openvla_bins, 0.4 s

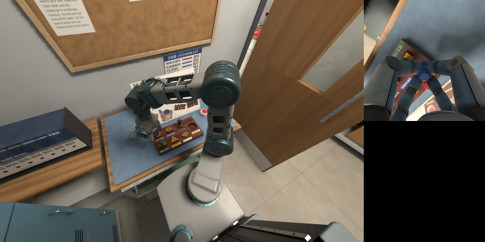R -164 75 650, -1 61 79, -35 -75 57, 20, tips 0 -20 156, 20 0 157, 0 19 156, -19 0 157. Base. Head -26 52. Camera 694, 0 -61 -79

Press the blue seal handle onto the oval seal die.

178 87 165 130 129 128 9 128 128 128 128 128 128 128 128 128 128 128 128 128 128 128 128 128
